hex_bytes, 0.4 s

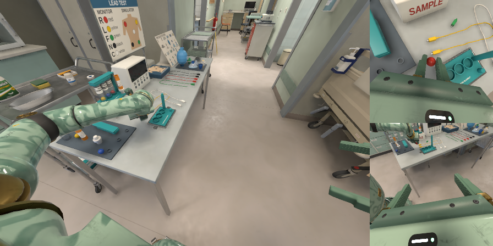R 318 236 113, -61 45 66, 66 -17 73, 110. L -233 419 488, -36 76 55, 85 2 53, 23. Base. Camera 492, 0 70 71, 100 0 0

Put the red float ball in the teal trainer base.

8008008008008008000008B7C058B85B37F6AC1D41800800800
